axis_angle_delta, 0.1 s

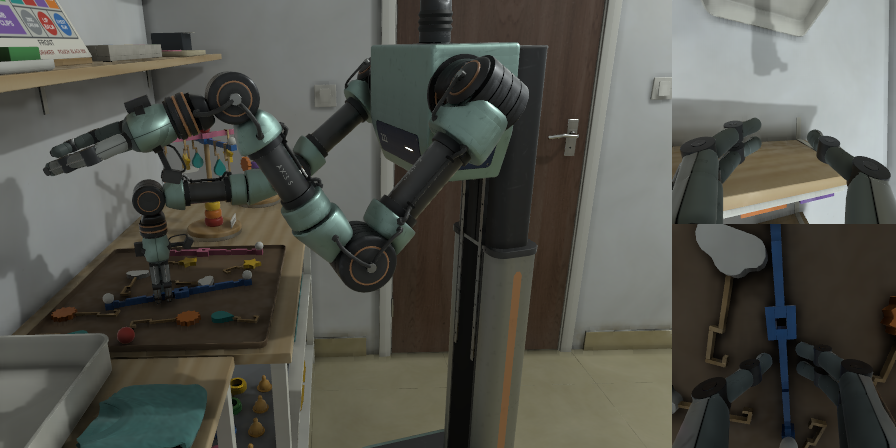R 636 -194 841, 0 0 -100, -10 100 0, 26, tips 0 -22 146, 12 21 147, -12 21 146. L 694 252 1251, 95 4 -30, -3 100 3, 50, tips 0 34 146, 12 -33 147, -12 -33 147. Base. Camera 526 992 1390, -24 -91 -33, -96 26 -2

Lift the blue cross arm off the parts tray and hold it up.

right position: 0.0 0.0 0.0; gripper: 1.6; thumb: 0.0 0.5 0.0; index: 0.0 -0.5 0.0; middle: 0.0 -0.5 0.0
left position: 0.0 0.0 0.0; gripper: 5.0; thumb: 0.0 0.0 0.0; index: 0.0 -0.1 0.0; middle: 0.0 0.0 0.0
base: 0.0 0.0 0.0
